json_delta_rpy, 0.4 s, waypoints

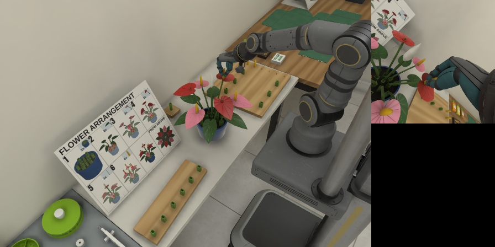R 426 -34 270, 11 -5 -99, 99 -7 11, 1, tips 13 33 104, 18 44 105, 3 50 106. Base. Camera -40 738 980, 45 -51 -74, -79 -60 -7

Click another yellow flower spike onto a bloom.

{"arm": {"position": {"x": 0.1, "y": 0.2, "z": -0.7}, "grip": 0.15, "thumb": {"thumb_x": -0.1, "thumb_y": -7.1, "thumb_z": 0.0}, "index": {"index_x": 0.0, "index_y": 7.8, "index_z": -0.4}, "middle": {"middle_x": 0.0, "middle_y": 7.1, "middle_z": -0.5}}}
